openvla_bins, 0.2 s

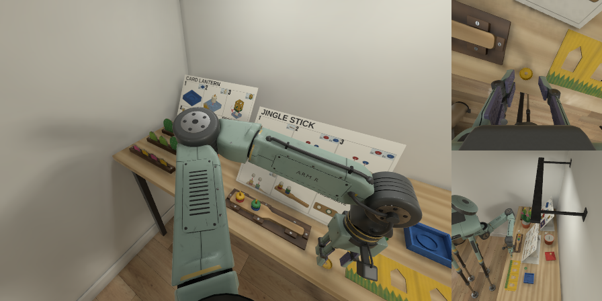R 273 272 455, 0 78 63, 96 17 -20, 45. Base. Camera 545, 0 -78 -62

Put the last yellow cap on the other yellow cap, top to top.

128 131 130 128 128 128 97 128 128 128
